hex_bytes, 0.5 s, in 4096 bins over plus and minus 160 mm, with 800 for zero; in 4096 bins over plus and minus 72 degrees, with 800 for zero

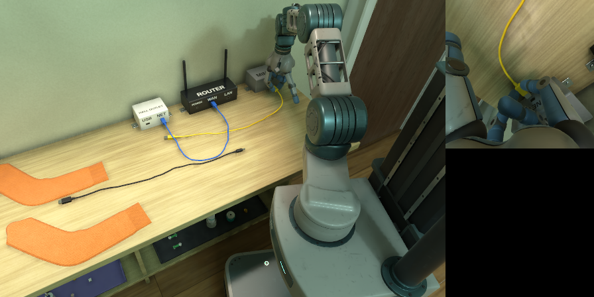R 233 762 1067, 0 100 1, -48 0 88, 84, tips 0 -126 136, 14 0 158, 0 -23 98, -14 0 158. Base. Camera 1551, 2 73 69, 100 -2 0

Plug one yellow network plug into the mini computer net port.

7F88A480B8018017F17AD800800800800800800800800800800800800800800800
